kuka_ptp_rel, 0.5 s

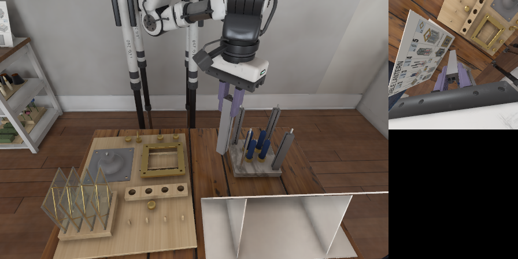R joints -57 107 82 74 76 102 25, 799 181 361, 0 0 -100, -71 -71 0, 22. Torso joints 672. Base. Camera 1183 65 646, -74 8 -67, 8 100 3

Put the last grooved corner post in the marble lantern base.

PTP_REL {A1 -12.52, A2 3.38, A3 -3.18, A4 2.25, A5 -3.50, A6 3.04, A7 -25.23}
GRIP(0.9)
